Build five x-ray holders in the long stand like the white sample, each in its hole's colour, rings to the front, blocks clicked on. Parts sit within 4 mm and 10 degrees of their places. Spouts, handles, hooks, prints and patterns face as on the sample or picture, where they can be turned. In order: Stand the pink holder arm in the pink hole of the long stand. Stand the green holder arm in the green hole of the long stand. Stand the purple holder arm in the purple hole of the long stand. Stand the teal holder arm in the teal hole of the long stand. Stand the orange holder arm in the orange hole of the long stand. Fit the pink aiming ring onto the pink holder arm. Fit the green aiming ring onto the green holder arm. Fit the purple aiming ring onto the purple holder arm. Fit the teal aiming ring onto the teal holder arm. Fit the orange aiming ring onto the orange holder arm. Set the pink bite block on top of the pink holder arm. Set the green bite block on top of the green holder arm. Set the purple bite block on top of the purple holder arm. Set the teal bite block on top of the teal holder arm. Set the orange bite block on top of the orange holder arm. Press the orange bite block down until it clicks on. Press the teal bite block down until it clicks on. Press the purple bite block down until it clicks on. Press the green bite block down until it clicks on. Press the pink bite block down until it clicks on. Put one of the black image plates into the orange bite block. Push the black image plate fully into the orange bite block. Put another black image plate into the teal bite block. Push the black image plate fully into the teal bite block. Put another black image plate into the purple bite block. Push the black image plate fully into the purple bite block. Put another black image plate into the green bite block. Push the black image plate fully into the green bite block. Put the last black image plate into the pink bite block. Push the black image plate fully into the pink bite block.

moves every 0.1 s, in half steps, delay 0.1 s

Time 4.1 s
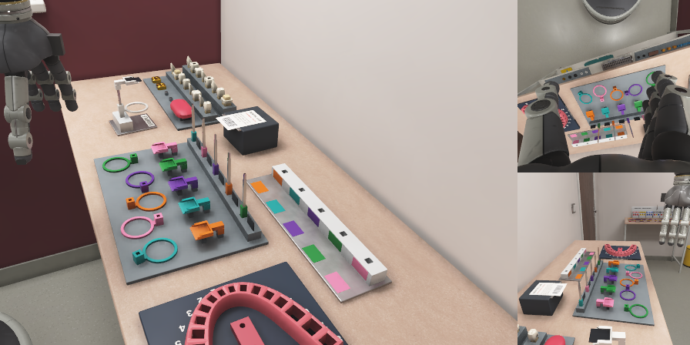C534 R412592415500600500488500599152t500408676i530590678m500590678r470590678e340455418

hold
B502500496
B508500484
B517500469
R505502496 B525499455
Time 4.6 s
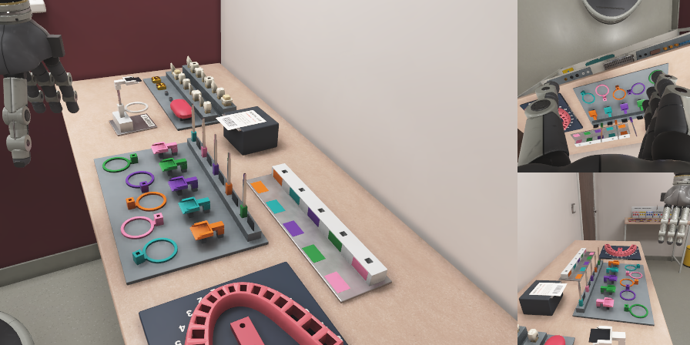C534 R414591411500600500491500600152t500408676i530590678m500590678r470590678e341455417

B530498443
B534498436
R498500497 B537498433
B538498431
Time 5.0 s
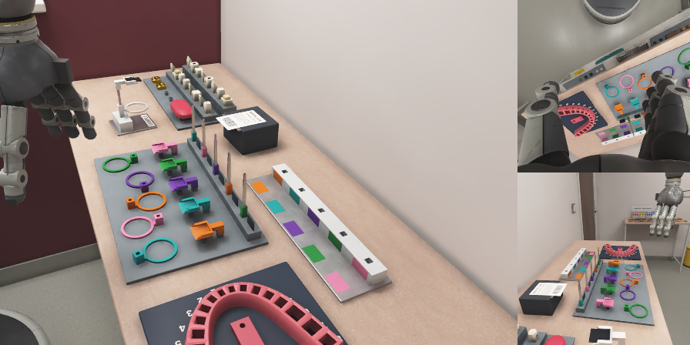C534 R426592387500600500509500600152t500408676i530590678m500590678r470590678e354455406

B537498431
B534498438
B528498447
B521499460
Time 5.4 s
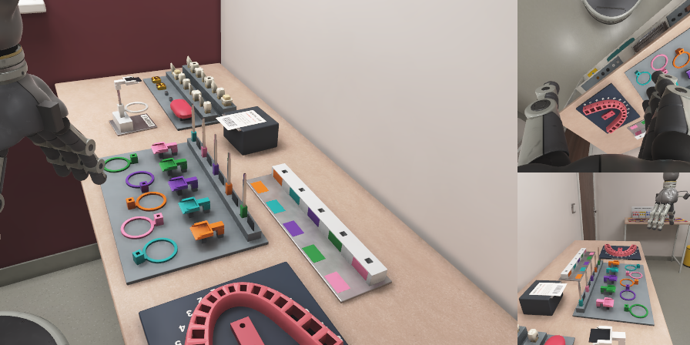C534 R434592357500600500529500596152t500408676i530590678m500590678r470590678e368455391

R498498504 B514499475
B507499490
R501498504 B508500507
R500498503 B518500527
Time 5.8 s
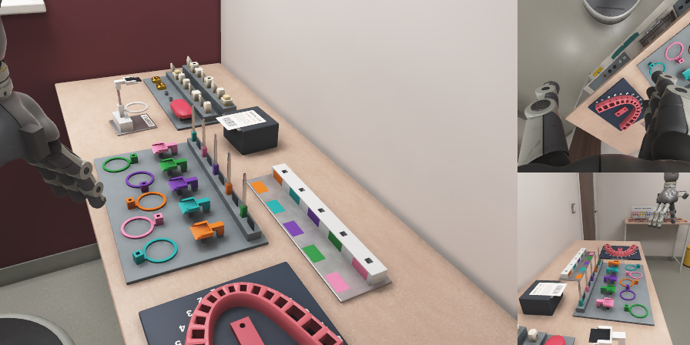C534 R436592348500600500535500594152t500408676i530590678m500590678r470590678e373455384

R504500502 B531501544
B540502556
B542502559
R500500503 B538502553
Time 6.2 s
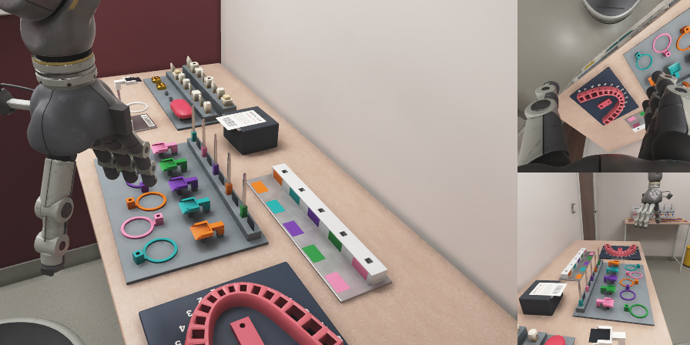C534 R457592362500600500522500598152t500408676i530590678m500590678r470590678e386455387

B530501541
B517500523
R498498497
hold
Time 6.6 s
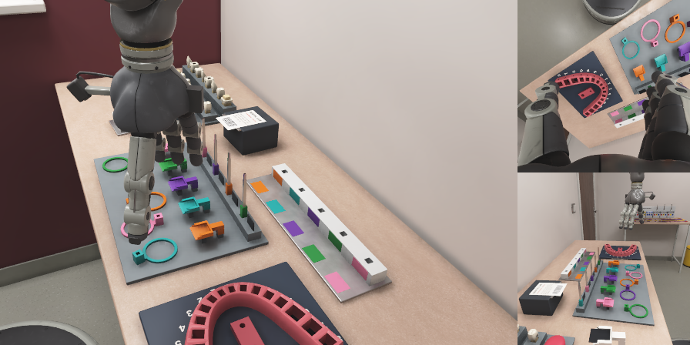C534 R471592374499600500511500599152t500408676i530590678m500590678r470590678e401455393

R495498496
R502502499
hold
hold
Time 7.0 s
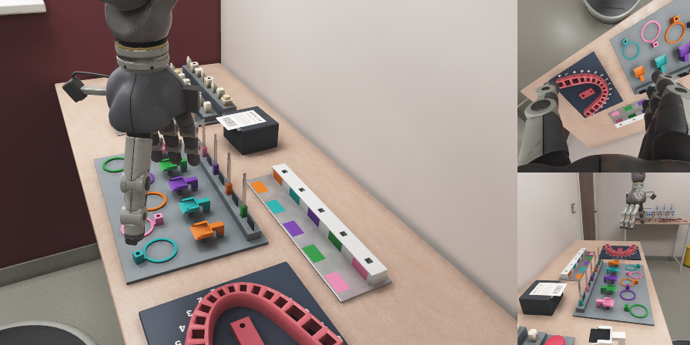C534 R470592373500600500512500599152t500408676i530590678m500590678r470590678e401455393

hold
Rt500498497i500497500m500497500r500497500
Rt500510503i500480505m500480505r500480505
Rt500533510i500476507m500474507r500474507
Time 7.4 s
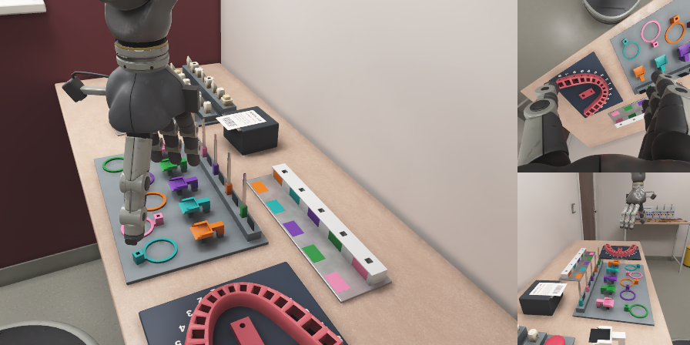C534 R470592373500600500512500599152t500408675i530588679m500588679r470588678e401455393

Rt500537510i500476505m500474506r500474506
Rt500532507i500483502m500474503r500474503
Rt500519502i500489500m500474501r500474501
Rt500513500i500491499m500475500r500478500
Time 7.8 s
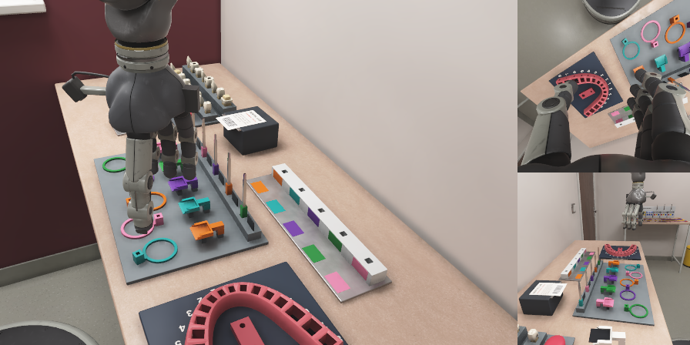C534 R470592373500600500512500599098t500439685i530563684m500560685r470560685e401455393

Rt500511499i500491499m500480498r500483498
Rt500513497i500491498m500486497r500488497
Rt500515496i500492498m500490497r500491497
Rt500516495i500492497m500492496r500492496
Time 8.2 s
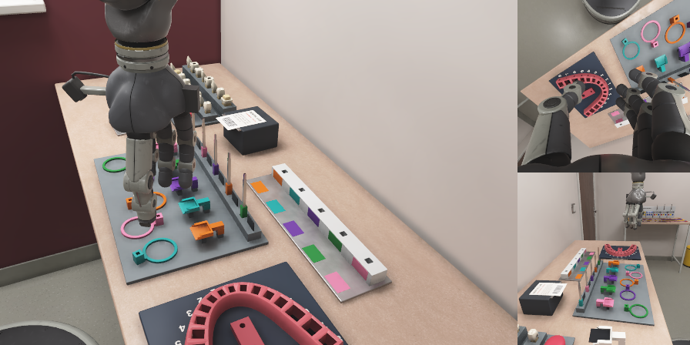C534 R470592373500600500512500599054t500455684i530551683m500532683r470535683e401455393

Rt500516494i500492497m500492496r500492496
R499500506t500513494i500492497m500494496r500493496
R501506532500494497500r500496498
R502510563502490493500
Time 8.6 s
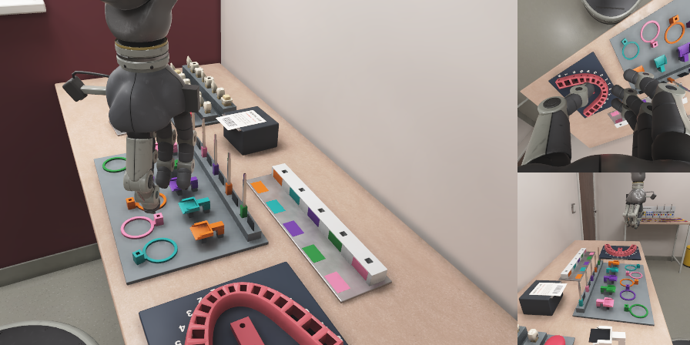C534 R470592374500600500511500599028t500472678i530541679m500523678r470526678e401455393

R502512586503486490500
R501514599503484488500
R502516600503484488500
R502516600504482489500
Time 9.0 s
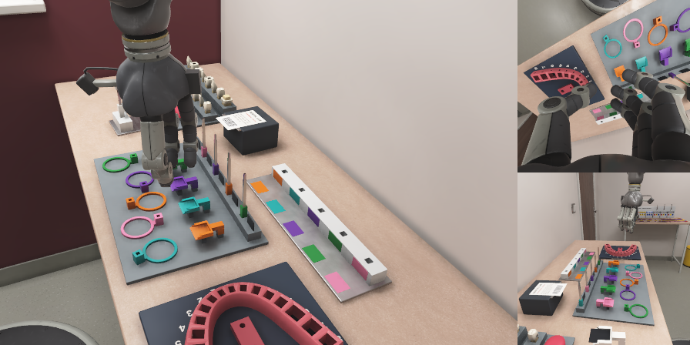C534 R471595394508600503500497600024t500475676i530539679m500523678r470525678e398454397

R502516603504482489500
R501516602506484488500
R502516600506484488500
R502516600503482488500
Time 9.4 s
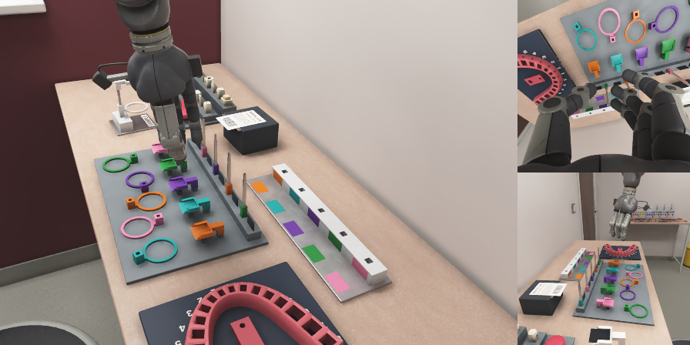C534 R471599416515599507487495599024t500475676i530539679m500523678r470525678e398454402

R502516603503482488500
R502516603504484489500
R502516600506484488500e511512542
R502516600506482488500e511514544
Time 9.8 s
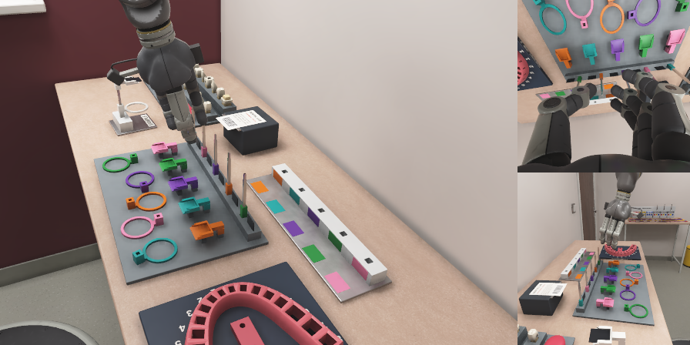C534 R472602439522597512474494596024t500475676i530539679m500523678r470525678e400456410

R502516600503482488500e511516544
R502518600503484488500e510518547
R502520600504486489500e511522552
R503524598504488492500e512528556
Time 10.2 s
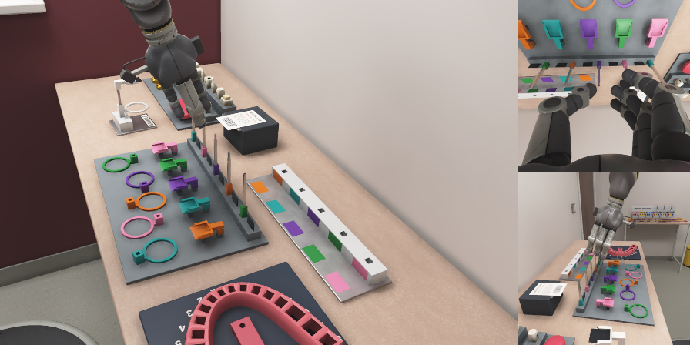C534 R472606462529594518461494592024t500475676i530539679m500523678r470525678e402459421

R503528588502492493500e511530559
R502530570502496496500e509528553
R501518539e505518531
R500504510502498499500e500506507
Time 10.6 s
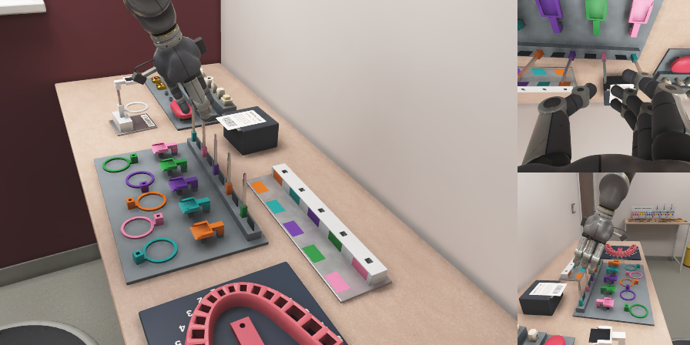C534 R473612479531593521456495590024t500475676i530539679m500523678r470525678e405466433

Re500500497
hold
R500504500
R500520500
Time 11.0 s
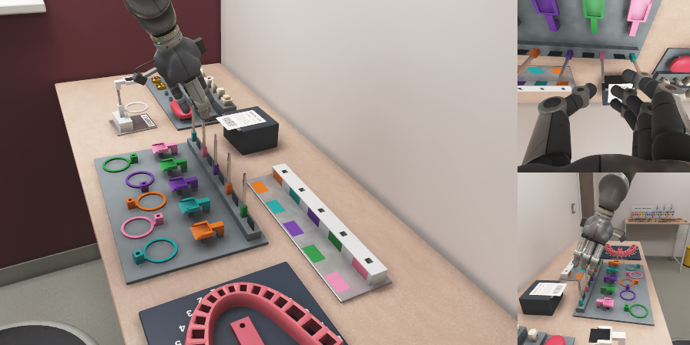C534 R473612480532592521456494590024t500475676i530539679m500523678r470525678e405466434

R502538499
R504556499
R502564499
R500554500
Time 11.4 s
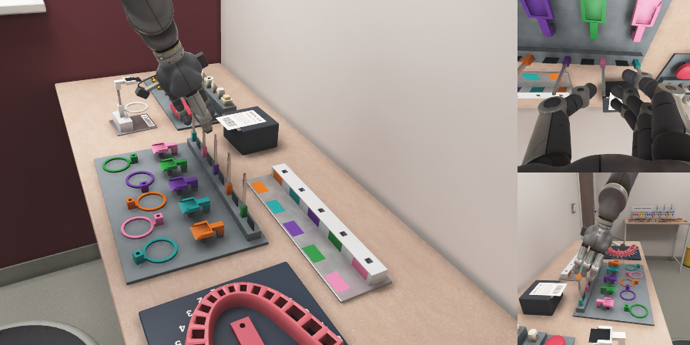C534 R473622479531593521456494590024t500475676i530539679m500523678r470525678e409471437

R499536498500500500500
R499518498
hold
hold
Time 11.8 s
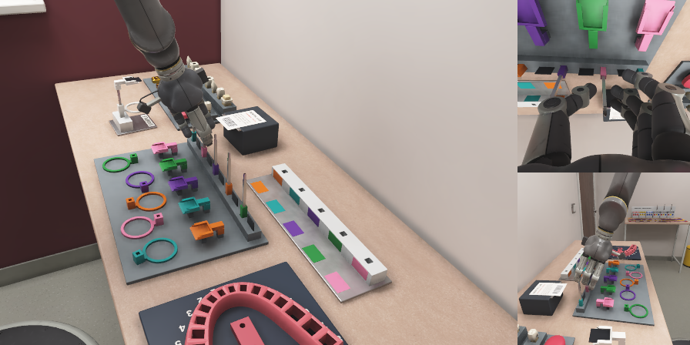C534 R473629479531593521456494590024t500475676i530539679m500523678r470525678e414477439

hold
Rt500512500m500484498
hold
Rm500485498
hold
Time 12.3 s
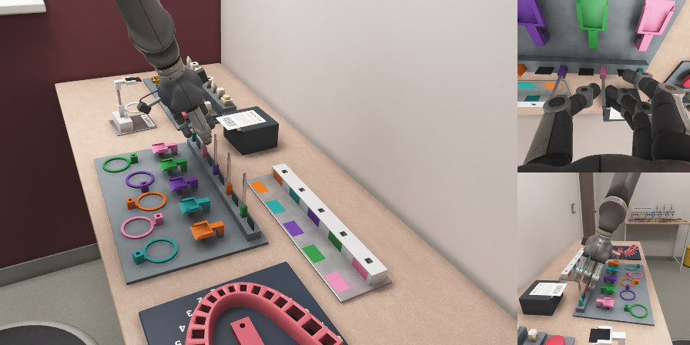C534 R473629479531593521456494590004t500483676i530539679m500511677r470525678e414477439

Rt500506499m500493497
Rt500508498m500489495
Rt500511497m500486493
Rt500512496m500483491
Rt500513495m500480489
Rt500514494m500478489
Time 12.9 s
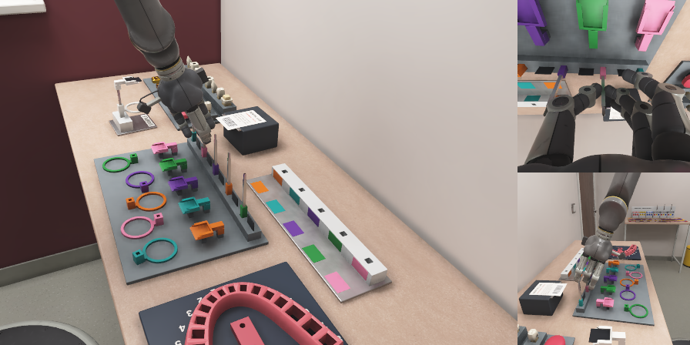C534 R473629479531593521456494590000t500486677i530539679m500510677r470525678e414477439

hold
hold
R500480500
R500458500
R499440498
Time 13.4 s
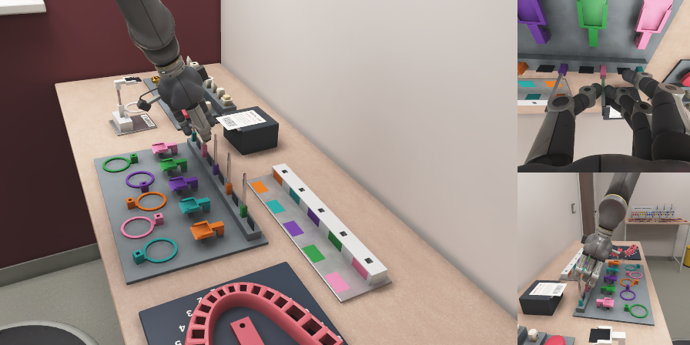C534 R473626480531593521456494590000t500486677i530539679m500510677r470525678e413476439

R500432497
R515424484
R532426466
R551452445
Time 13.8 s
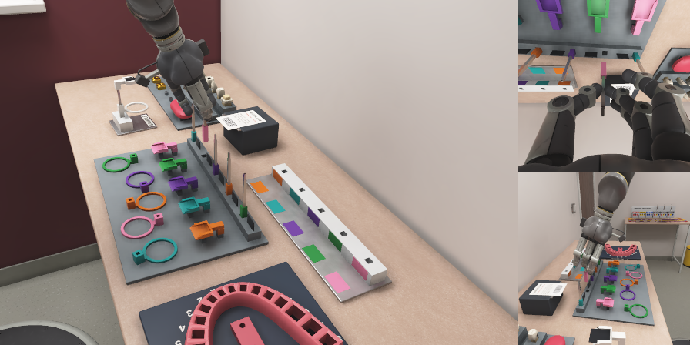C534 R475611477532593521456495590000t500486677i530539679m500510677r470525678e406467433

R568482430
R574500425
R574502422
R573502421
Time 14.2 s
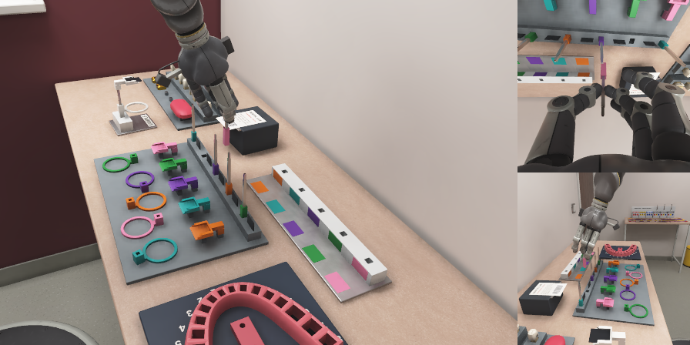C534 R490607462531593521456495590000t500486677i530539679m500510677r470525678e412466420

R573500421
R574500422
R573502424500498500500e535526447
R572502422e533530451
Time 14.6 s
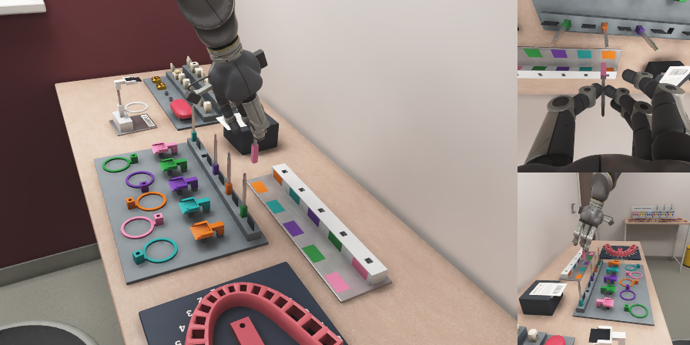C534 R506607445531593521456494589000t500486677i530539679m500510677r470525678e421470406

R572500422
R573500424
R573500424
R573502421500500497500
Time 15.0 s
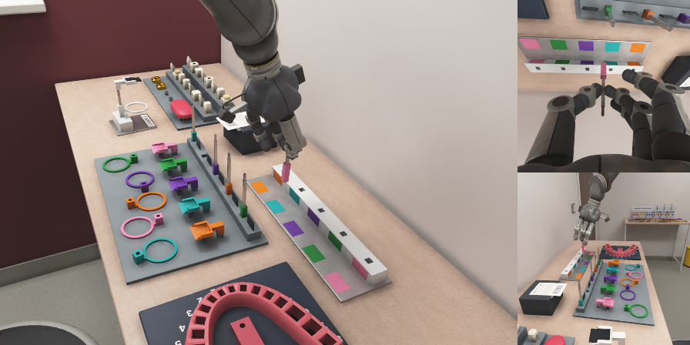C534 R523607428530593521455494589000t500486677i530539679m500510677r470525678e428478395

R574500422
R573500424
R573502424
R572502422
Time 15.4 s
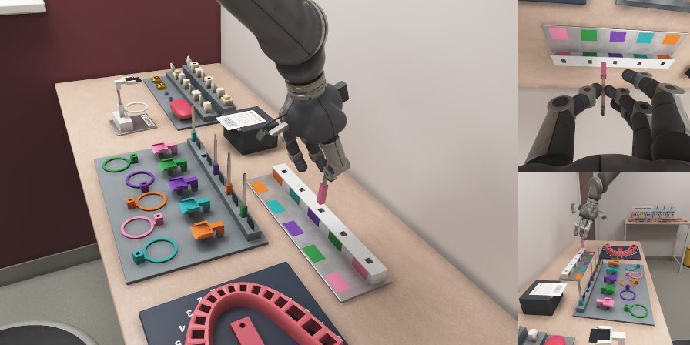C534 R539607411531593522455494589000t500486677i530539679m500510677r470525678e435488385

R571506425500498500500
R566520431
R557538443
R537546463
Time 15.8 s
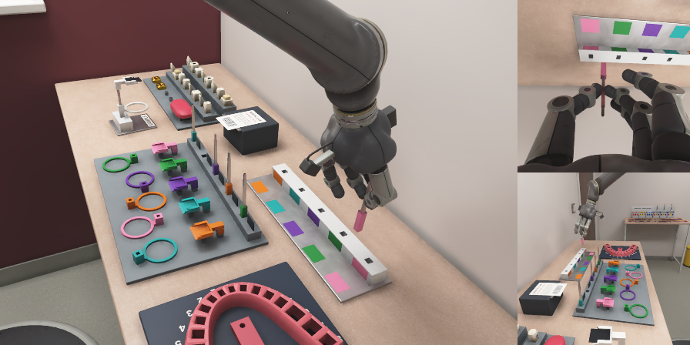C534 R554611395530593522454494588000t500486677i530539679m500510677r470525678e442504379

R518548481
R507534492
R503520498
R502506499
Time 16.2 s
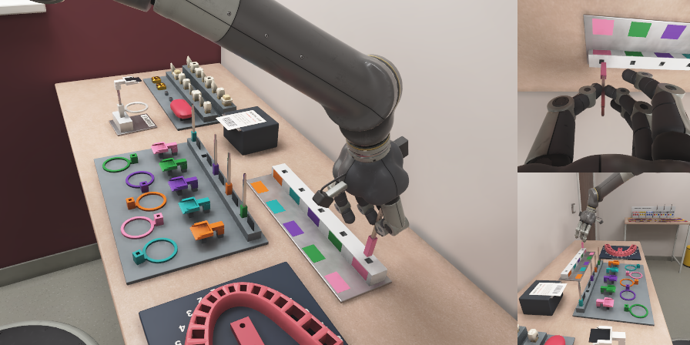C534 R558620391530593522454494588000t500486677i530539679m500510677r470525678e446517378

hold
hold
hold
hold
R501502502496500498500
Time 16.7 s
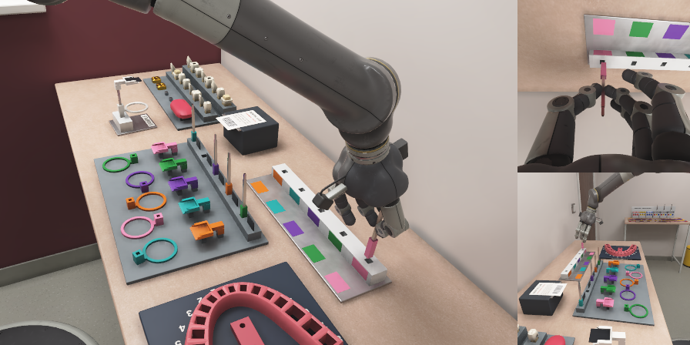C534 R558620391531593522454494589000t500486677i530539679m500510677r470525678e446517377

R500506503494500495500
R500506503495500496500
R500506500
R502510499
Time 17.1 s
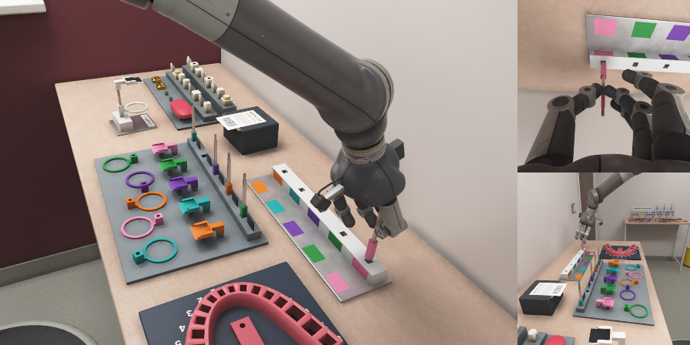C534 R558621391533593519454498589000t500486677i530539679m500510677r470525678e446516379

R500514500
R498518501
R498526501
R500530500
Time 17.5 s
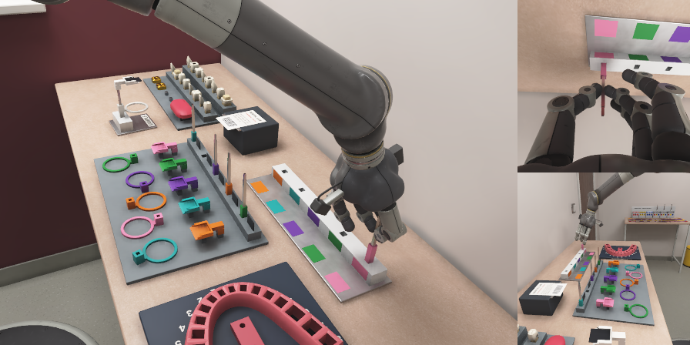C534 R558624391533593519454498589000t500486677i530539679m500510677r470525678e446518379

R500526500
R500514500
hold
hold
